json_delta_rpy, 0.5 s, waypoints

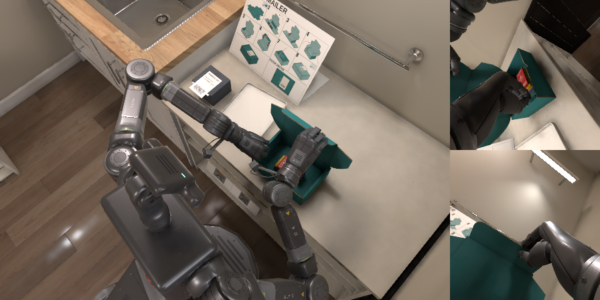R 538 -31 1046, 88 22 -41, 40 11 91, 0, tips 15 37 124, 21 50 125, 4 50 124, -13 48 122, -28 51 110. L 427 94 867, 42 5 -90, -17 99 -2, 0, tips 14 -48 121, 21 -54 126, 4 -49 124, -12 -51 122, -28 -53 109. Base. Camera 65 -318 1979, 22 40 -89, 78 -63 -9

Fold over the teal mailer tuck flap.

{"right": {"position": {"x": -2.9, "y": 0.1, "z": -39.9}, "rotation": {"roll": 5.4, "pitch": -18.7, "yaw": -1.9}, "thumb": {"thumb_x": 5.1, "thumb_y": 35.6, "thumb_z": -19.3}, "index": {"index_x": -2.0, "index_y": -21.4, "index_z": -10.1}, "middle": {"middle_x": 0.3, "middle_y": -6.5, "middle_z": -3.9}, "ring": {"ring_x": 1.9, "ring_y": -7.5, "ring_z": -3.8}, "little": {"little_x": 1.9, "little_y": -4.5, "little_z": -1.8}}, "left": {"position": {"x": -1.7, "y": 0.9, "z": -4.9}, "rotation": {"roll": 0.2, "pitch": 0.5, "yaw": 0.1}, "thumb": {"thumb_x": 1.4, "thumb_y": 1.1, "thumb_z": 0.2}, "index": {"index_x": -0.8, "index_y": 5.4, "index_z": -2.2}, "middle": {"middle_x": -0.4, "middle_y": 1.0, "middle_z": 0.0}, "ring": {"ring_x": 0.0, "ring_y": 4.0, "ring_z": 0.0}, "little": {"little_x": 0.0, "little_y": 4.0, "little_z": 0.0}}}
